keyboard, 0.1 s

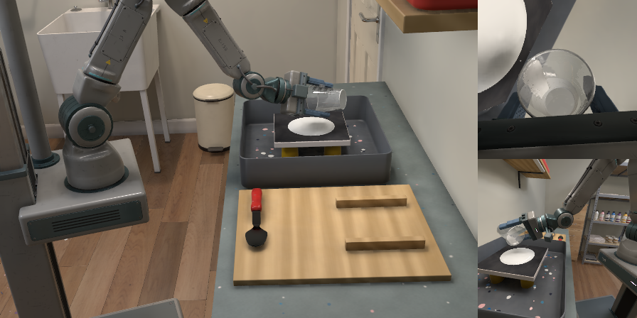R 201 572 1431, 92 33 23, 17 -83 53, 69. Base. Camera 734, -3 46 89, 100 6 0

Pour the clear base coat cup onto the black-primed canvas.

> d2 f1 s2 i3 e1 j2 x2
